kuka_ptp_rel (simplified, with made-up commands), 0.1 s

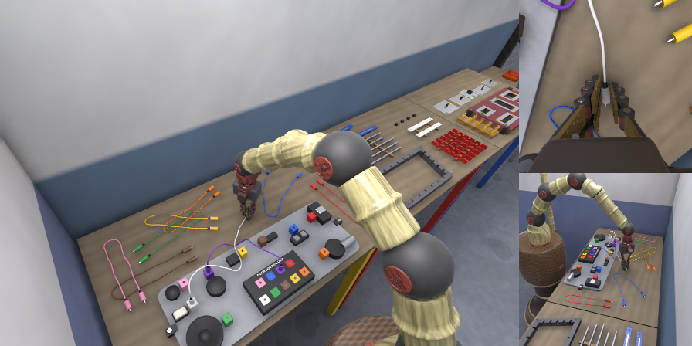R joints -13 33 23 79 -5 43 -117, 685 134 841, 5 -5 -100, 73 69 0, 13. Torso joints 176. Base. Camera 31 411 1755, 64 -31 -70, -38 -92 6

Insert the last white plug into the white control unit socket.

GRIP(11.2)
